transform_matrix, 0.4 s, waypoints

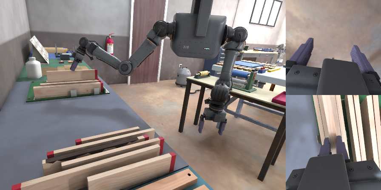R 56 -858 193, 25 -40 -88, -85 -53 0, 17. L 460 53 26, 0 0 -100, 0 -100 0, 94. Base. Camera 1244 -280 489, -93 -4 -35, -7 99 7
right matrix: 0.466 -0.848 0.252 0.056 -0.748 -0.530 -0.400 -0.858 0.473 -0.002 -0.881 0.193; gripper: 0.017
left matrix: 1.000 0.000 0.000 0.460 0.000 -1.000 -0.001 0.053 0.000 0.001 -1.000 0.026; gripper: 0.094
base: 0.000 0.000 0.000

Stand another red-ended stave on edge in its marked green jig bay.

right matrix: 0.465 -0.850 0.248 -0.060 -0.748 -0.527 -0.403 -0.903 0.473 0.002 -0.881 0.178; gripper: 0.000
left matrix: 1.000 0.000 0.000 0.460 0.000 -1.000 0.000 0.053 0.000 0.000 -1.000 0.026
